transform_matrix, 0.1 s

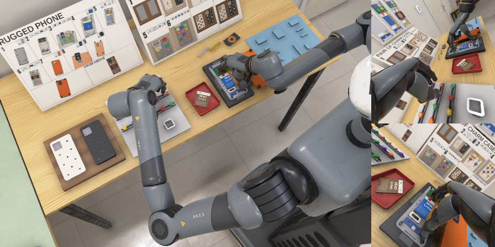R 480 -59 41, 2 6 -100, 100 1 2, 94, tips 16 -10 122, 29 101 125, 6 101 124, -13 40 67. L 558 211 105, 4 -18 -98, -48 86 -17, 21, tips 17 -28 123, 25 -66 125, 6 -65 125, -14 -66 121. Base. Camera 62 438 1147, 32 -21 -93, -61 -79 -3
right matrix: -0.016 1.000 0.018 0.480 0.998 0.014 0.061 -0.059 0.061 0.019 -0.998 0.041; gripper: 0.094; thumb: 0.016 -0.010 0.122; index: 0.029 0.101 0.125; middle: 0.006 0.101 0.124; ring: -0.013 0.040 0.067
left matrix: -0.874 -0.485 0.038 0.558 -0.483 0.857 -0.179 0.211 0.054 -0.175 -0.983 0.105; gripper: 0.021; thumb: 0.017 -0.028 0.123; index: 0.025 -0.066 0.125; middle: 0.006 -0.065 0.125; ring: -0.014 -0.066 0.121
base: 0.000 0.000 0.000

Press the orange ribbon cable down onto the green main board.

right matrix: -0.012 0.999 -0.037 0.481 0.998 0.014 0.061 -0.060 0.062 -0.036 -0.997 0.027; gripper: 0.090; thumb: 0.017 -0.006 0.122; index: 0.029 0.100 0.124; middle: 0.006 0.101 0.125
left matrix: -0.874 -0.485 0.035 0.560 -0.483 0.857 -0.179 0.211 0.057 -0.173 -0.983 0.104; thumb: 0.017 -0.029 0.123; ring: -0.015 -0.066 0.121
